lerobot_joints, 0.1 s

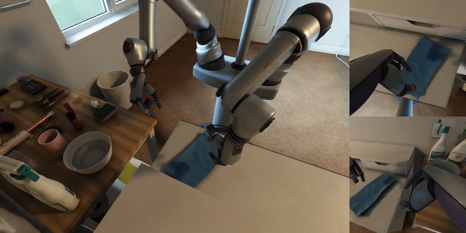R joints 7 32 117 -94 -15 95, 567 -155 883, -11 54 -83, 99 7 -9, 15, tips 17 24 136, 25 75 137, 5 36 97, -11 30 87. L joints -11 54 71 -9 60 70, 576 100 831, -41 -63 -67, -44 -50 74, 17, tips 16 -23 137, 25 -77 138, 6 -36 98, -11 -31 87. Camera 924 191 1358, -56 -40 -73, -54 84 -5
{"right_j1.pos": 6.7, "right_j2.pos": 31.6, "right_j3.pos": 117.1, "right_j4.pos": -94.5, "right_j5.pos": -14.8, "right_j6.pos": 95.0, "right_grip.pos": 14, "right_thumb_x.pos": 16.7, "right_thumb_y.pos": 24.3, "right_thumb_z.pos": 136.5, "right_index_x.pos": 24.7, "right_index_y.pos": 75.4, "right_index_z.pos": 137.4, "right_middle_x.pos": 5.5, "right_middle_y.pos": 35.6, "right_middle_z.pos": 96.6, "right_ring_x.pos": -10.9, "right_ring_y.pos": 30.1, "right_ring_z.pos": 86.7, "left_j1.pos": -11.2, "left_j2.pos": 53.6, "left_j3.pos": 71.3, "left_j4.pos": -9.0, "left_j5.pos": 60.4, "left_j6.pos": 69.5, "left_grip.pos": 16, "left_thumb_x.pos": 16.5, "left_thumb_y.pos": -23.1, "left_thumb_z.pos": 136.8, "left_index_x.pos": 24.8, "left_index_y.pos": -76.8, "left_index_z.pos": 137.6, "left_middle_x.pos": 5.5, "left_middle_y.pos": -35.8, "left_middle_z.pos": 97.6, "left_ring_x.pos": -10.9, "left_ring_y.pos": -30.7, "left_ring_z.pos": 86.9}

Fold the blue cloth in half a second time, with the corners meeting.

{"right_j1.pos": 2.6, "right_j2.pos": 33.2, "right_j3.pos": 116.5, "right_j4.pos": -96.6, "right_j5.pos": -9.3, "right_j6.pos": 100.0, "right_grip.pos": 18, "right_thumb_x.pos": 16.2, "right_thumb_y.pos": 22.0, "right_thumb_z.pos": 136.9, "right_index_x.pos": 24.8, "right_index_y.pos": 80.2, "right_index_z.pos": 138.6, "right_middle_x.pos": 5.5, "right_middle_y.pos": 36.1, "right_middle_z.pos": 98.8, "right_ring_x.pos": -10.9, "right_ring_y.pos": 30.6, "right_ring_z.pos": 89.0, "left_j1.pos": -7.5, "left_j2.pos": 51.7, "left_j3.pos": 72.9, "left_j4.pos": -0.8, "left_j5.pos": 55.3, "left_j6.pos": 51.9, "left_grip.pos": 18, "left_thumb_x.pos": 16.4, "left_thumb_y.pos": -22.4, "left_thumb_z.pos": 137.0, "left_index_x.pos": 25.0, "left_index_y.pos": -80.3, "left_index_z.pos": 138.0, "left_middle_x.pos": 5.5, "left_middle_y.pos": -36.6, "left_middle_z.pos": 97.9, "left_ring_x.pos": -10.9, "left_ring_y.pos": -29.9, "left_ring_z.pos": 88.2}
